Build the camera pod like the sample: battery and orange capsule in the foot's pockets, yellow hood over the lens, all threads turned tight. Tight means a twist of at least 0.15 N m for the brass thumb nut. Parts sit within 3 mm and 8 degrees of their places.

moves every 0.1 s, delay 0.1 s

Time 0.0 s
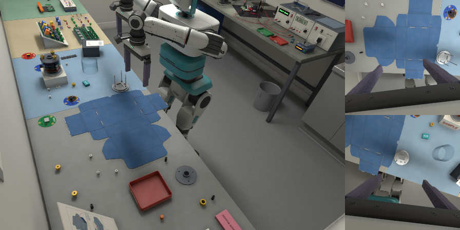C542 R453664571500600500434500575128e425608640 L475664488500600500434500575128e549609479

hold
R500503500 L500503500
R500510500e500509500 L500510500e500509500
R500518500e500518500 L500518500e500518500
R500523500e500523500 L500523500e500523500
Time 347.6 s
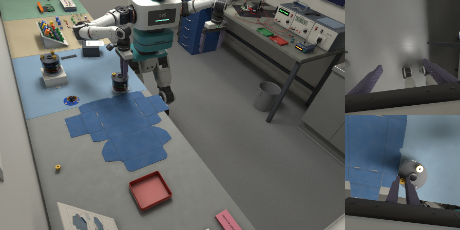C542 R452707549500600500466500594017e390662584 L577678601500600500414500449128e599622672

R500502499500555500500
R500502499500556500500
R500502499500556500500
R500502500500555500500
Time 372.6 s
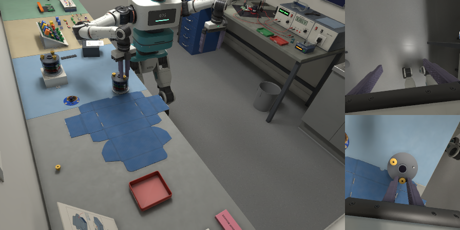C542 R452707549500600500559500581027e390662584 L577678601500600500414500449128e599622672

R500500500500447500500
R500500500500448500500e498496501
R500500500500448500500
R499499500500448500500
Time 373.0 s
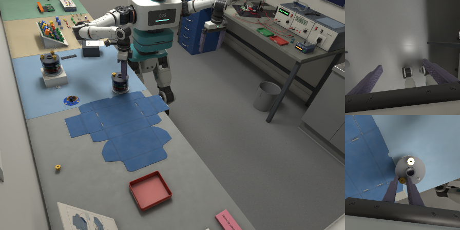C542 R452707549500600500483500598027e390661584 L577678601500600500414500449128e599622672

R500500500500448500500
R500500500500448500500
R500500500500447500500
R500500500500447500500
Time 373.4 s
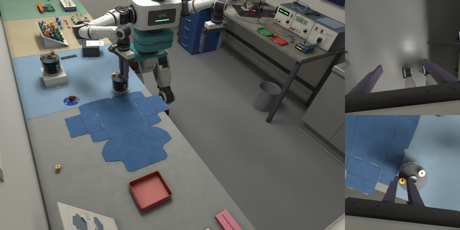C542 R452707549500600500417500556027e389662584 L577678601500600500414500449128e599622672

R500500500500448500500
R500500500500448501500
R500500500500448501500
R500500500500448500500
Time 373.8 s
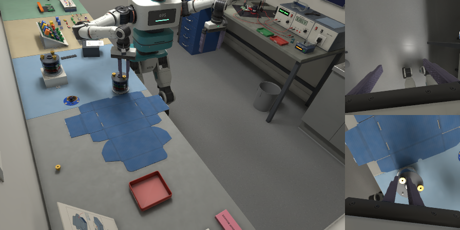C542 R452707549500600500402500480027e390662584 L577678601500600500414500449128e599622672

R500500500500451500473
R500499500500468500500
R500499500500487500500
R500500500500497500500
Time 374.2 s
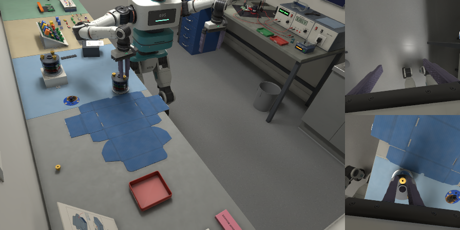C542 R452707549500600500429500429027e390662584 L577678601500600500414500449128e599622672

hold
R500500500500500500500
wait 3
R500500500500519500500e498496501
R500500500500539500500
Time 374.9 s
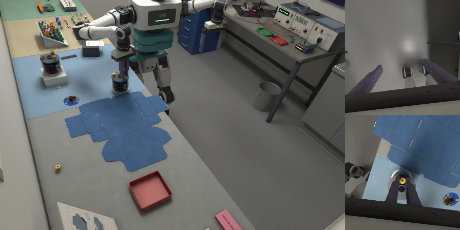C542 R452707549500600500427500431018e390662584 L577678601500600500414500449128e599622672

R500500500500546500500
R500500500500546500500
R500500500500546500500
R500500500500546500500
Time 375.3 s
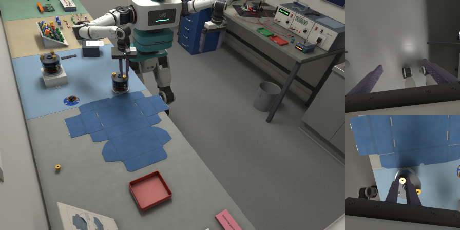C542 R452707549500600500400500493018e390662584 L577678601500600500414500449128e599622672

R500500500500546500500
R500500500500546500500
R500500500500546500500
R500500500500546500500
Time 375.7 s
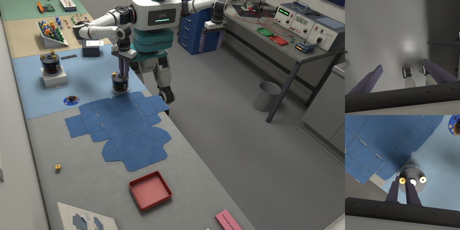C542 R453707549500600500419500559018e390662584 L577678601500600500414500449128e599622672

R500500500500546500500
R500500500500542500500
R500500500500526500500
R500500500500509500500e498496501
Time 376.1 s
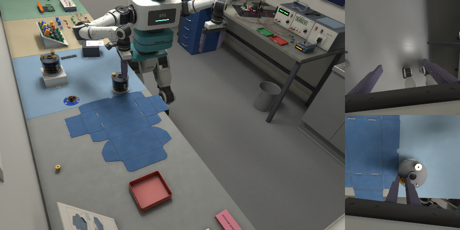C542 R453707549500600500470500596018e390662583 L577678601500600500414500449128e599622672

hold
hold
R500501500500503500500
R500503500500514500500
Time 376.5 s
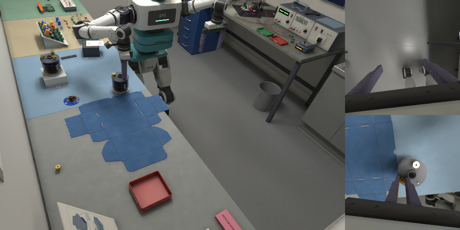C542 R453707549500600500474500597018e390661584 L577678601500600500414500449128e599622672

R500506500500527500500
R500507500500533500500
R499507500500534500500
R499507500500534500500
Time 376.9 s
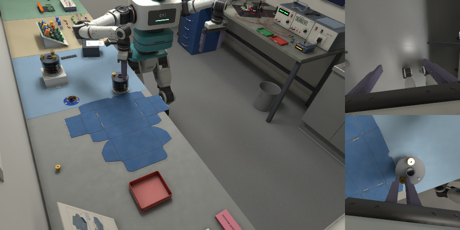C542 R453707549500600500514500599018e390661584 L577678601500600500414500450128e599622672

R499507500500534500500
R500507500501534500500
R500507500501534500500
R500507501501534500500
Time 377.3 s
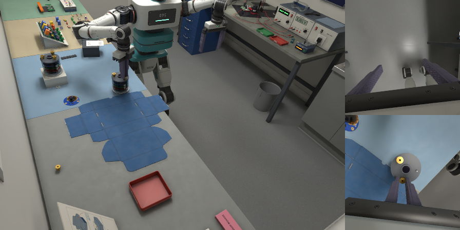C542 R453707549500600500561500579018e390662584 L577678602500600500414500449128e599622672

R500507501501534500500
R500507501501534500500
R500507501501534500500
R500507500501534500500
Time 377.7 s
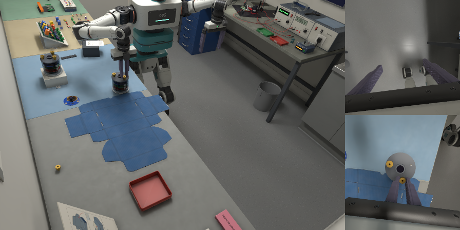C542 R453707549500600500592500539018e390662584 L577678601500600500414500449128e599622672

R500507500501532500500
R500506500501520500500
R500506501500507500500
hold
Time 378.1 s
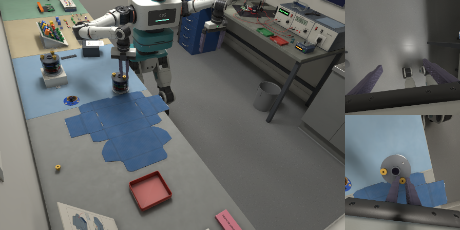C542 R453707549501600500600499504018e389662584 L577678601500600500414500449128e599622672

hold
R500506501501502501500
R500506501501515501500
R500506501501528500500
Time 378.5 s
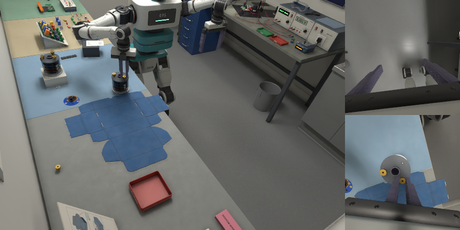C542 R452707549500600499600500499018e390662584 L577678601500600500414500449128e599622672

R500506500501535500500
R500507500501535500500
R500507500501522500500
R499507501501508500500
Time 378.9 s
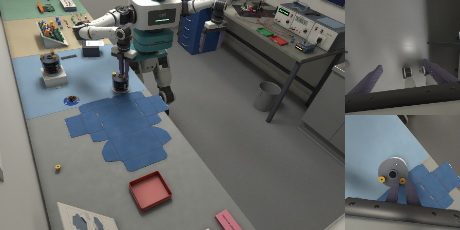C542 R453707549500600499589500454017e390663584 L577678602500600500414500449128e599622672

hold
hold
R499501500
R499501500501501501510
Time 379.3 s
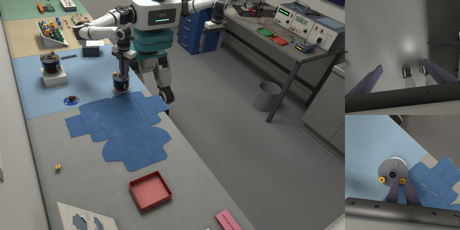C542 R453707549500600500587500451017e390663584 L577678601500600500414500449128e599622672

hold
hold
hold
hold
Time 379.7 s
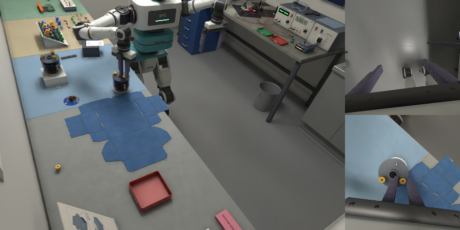C542 R452708549499600500587501451027e390663584 L577678601500600500414500449128e599622672

hold
R500493500
R500487500
R501487500
R500490500
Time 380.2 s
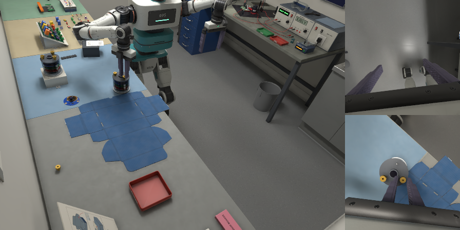C542 R452704549499600500587501451027e391662583 L577678601500600500414500449128e599622672

R500494500
hold
hold
hold
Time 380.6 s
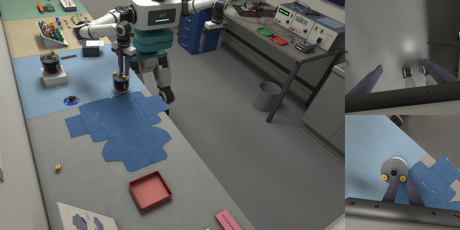C542 R452702549499600500587501451027e391661583 L577678601500600500414500449128e599622672

B501500500
B506500500
B513500500
B519500500
B525500500
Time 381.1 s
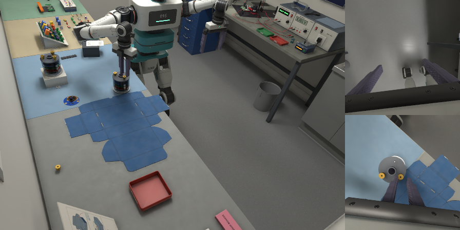C542 R455702545499600500587501451027e394661578 L579678597500600500414500449128e601622668

B532500500
B538500500
B543500500
B548500500
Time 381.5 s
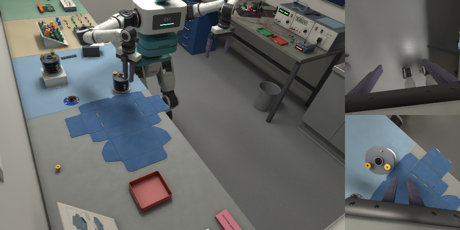C542 R463702531499600500587501451027e402661564 L587678583500600500414500449128e609622654

B552500500
B556500500
B560500500
B564500500
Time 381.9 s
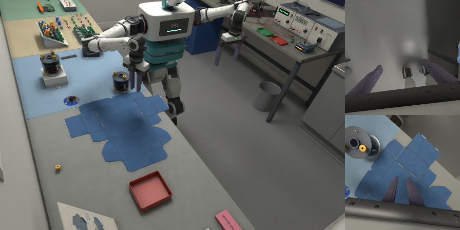C542 R475702509499600500587501451027e414661543 L600678562500600500414500449128e622622633

B567500500
B569500500
B570500500
B571500500
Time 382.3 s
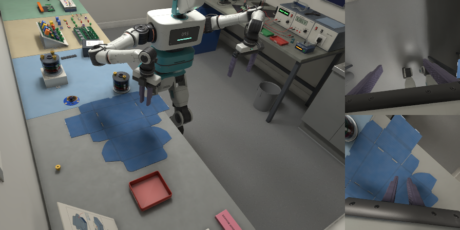C542 R491702483499600500587501451027e430661517 L615678535500600500414500449128e637622606

B571500500
B571500500
B571500500
B570500500
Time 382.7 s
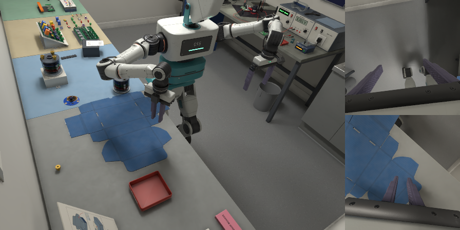C542 R507702456499600500587501451027e446661489 L631678508500600500414500449128e653622579

B567500500
B564500500
B561500500
B558500500
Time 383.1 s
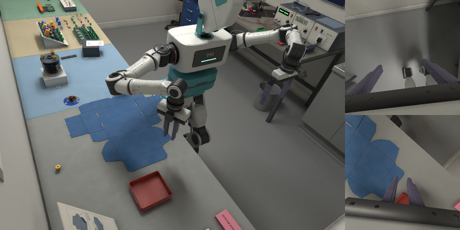C542 R521702431499600500587501451027e460661464 L646678483500600500414500449128e668622554

B554500500
B549500500
B544500500
B539500500
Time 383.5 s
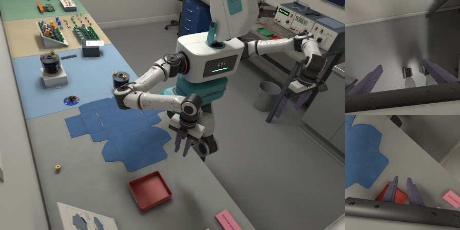C542 R533702411499600500587501451027e471661445 L657678464500600500414500449128e679622535

B534500500
B528500500
B521500500
B514500500
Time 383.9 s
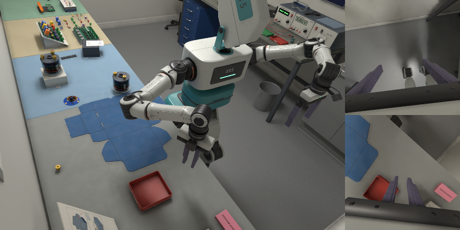C542 R539702400499600500587501451027e478661434 L663679452500600500414500449128e685622524

B508500500
hold
hold
hold
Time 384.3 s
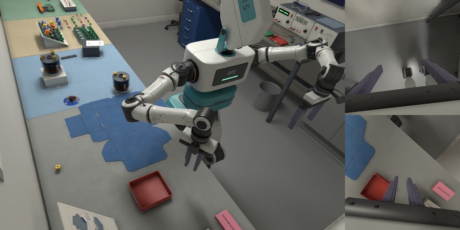C542 R540702399499600500587501451027e479661432 L664678451500600500414500449128e686622522

hold
hold
hold
Re497492501
Re496485503 Le500500500
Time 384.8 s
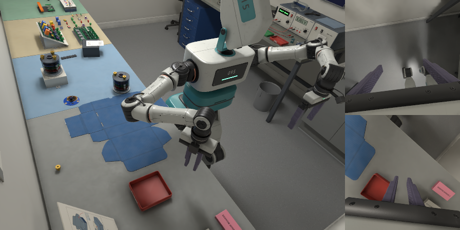C542 R540702399499600500587501451027e478660433 L664678451500600500414500449128e686622522

Re496485504
Re496486504
Re498485503
Re498486503
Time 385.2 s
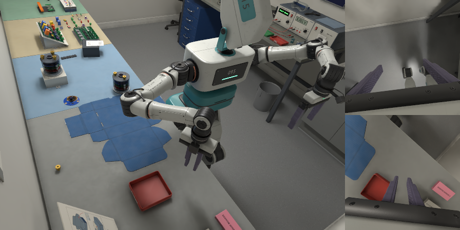C542 R540702399499600500587501451027e477653434 L664678451500600500414500450128e686622522

Re497487504
Re499485503
Re499486503
Re498487504
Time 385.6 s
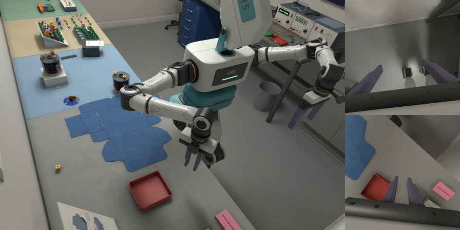C542 R540702399499600500587501451027e476647435 L664678451500600500414500449128e686622522

Re500487503
Re501486503
Re501483504
Re501484504
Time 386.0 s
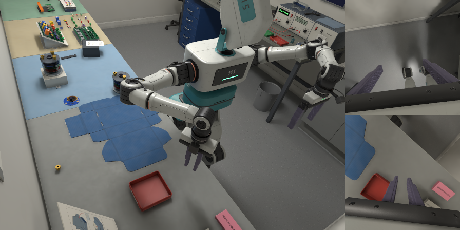C542 R540702399499600500587501451027e476641437 L664678451500600500414500449128e686622522

Re502484504
Re501487504
hold
hold
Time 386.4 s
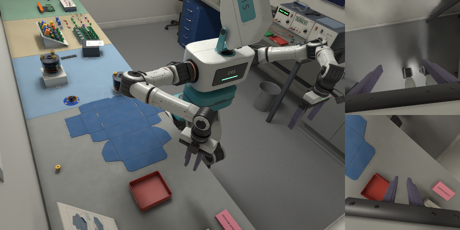C542 R540702399499600500587501451027e477636438 L664678451500600500414500449128e686622522

R500500500500500500506
R498496500500497500500
R494492501500494500500
R484489502500490500500e488512506
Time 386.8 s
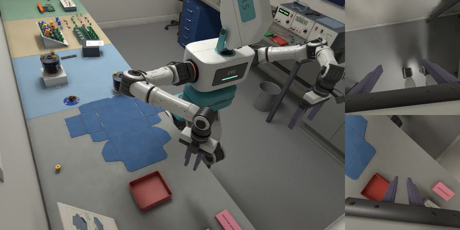C542 R539701399499600500589501453027e476636439 L664678451500600500414500449128e686622522

R474489502500485500500
R468492503500483500500
R467494503500482500500
R466496504500482500500
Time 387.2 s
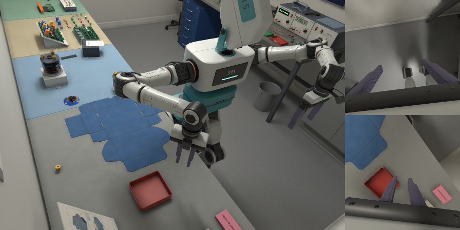C542 R528697399500600500597500474033e467644444 L664678451500600500414500450128e686622522

R465498504500482501500
R466499503500482501500
R466499503500482501500
R466500504500482501500
